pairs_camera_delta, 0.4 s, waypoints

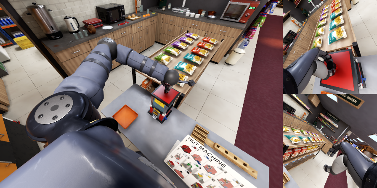R 547 160 204, 15 7 99, 22 -97 4, 37, tips 15 20 124, 23 73 125, 6 73 126, -10 40 66, -21 39 60. L 176 -31 644, 0 62 79, -26 76 -60, 23, tips 16 -28 124, 24 -65 125, 6 -66 125, -10 -40 65, -21 -39 58. Base. Head 40 52. Camera 819, 0 -61 -79

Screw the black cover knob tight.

R: position x=-1 y=-1 z=+0 rotation rx=-0.1 ry=+0.0 rz=+0.0 thumb thumb_x=-1 thumb_y=+0 thumb_z=+0 index index_x=+0 index_y=+0 index_z=+0 middle middle_x=+0 middle_y=+0 middle_z=+0 ring ring_x=+0 ring_y=+0 ring_z=+0 little little_x=+0 little_y=+0 little_z=+0 | L: position x=-1 y=+0 z=-1 rotation rx=-0.4 ry=+28.7 rz=+36.5 grip=-16 thumb thumb_x=+1 thumb_y=-30 thumb_z=-11 index index_x=-2 index_y=+14 index_z=-5 middle middle_x=+0 middle_y=+15 middle_z=-7 ring ring_x=+0 ring_y=+0 ring_z=-4 little little_x=+0 little_y=+0 little_z=-3 | base forward=+0 left=+0 turn_left=+0.0
